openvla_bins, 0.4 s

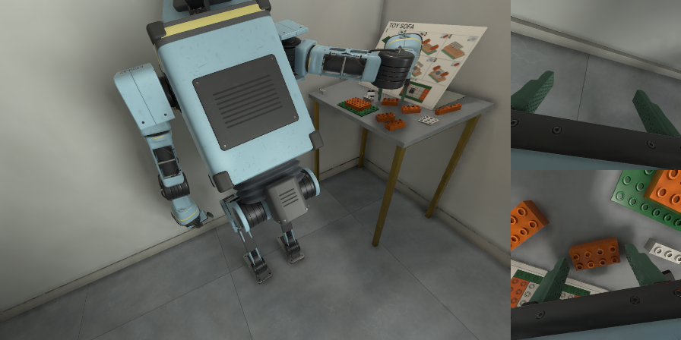R 602 -321 1014, 18 76 62, -83 -21 51, 78. L -308 300 1342, 14 29 95, 86 -51 3, 110. Base. Camera 1251, -18 -76 -63

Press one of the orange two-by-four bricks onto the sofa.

129 132 132 128 128 128 182 128 128 128 128 128 128 255 128 128 128
